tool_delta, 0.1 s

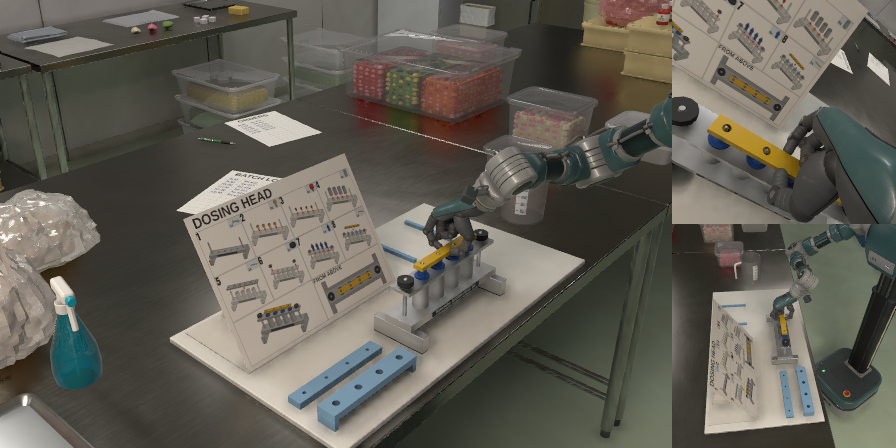R 206 716 1277, -7 99 -7, -73 0 68, 9, tips 18 29 107, 18 62 108, 6 45 62, -10 43 56, -21 41 51. Base. Camera 861, -1 45 89, 100 1 0

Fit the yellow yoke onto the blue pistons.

R500500502500500500491t499502499i501494497m500500500r500500500l500499500 B500500500
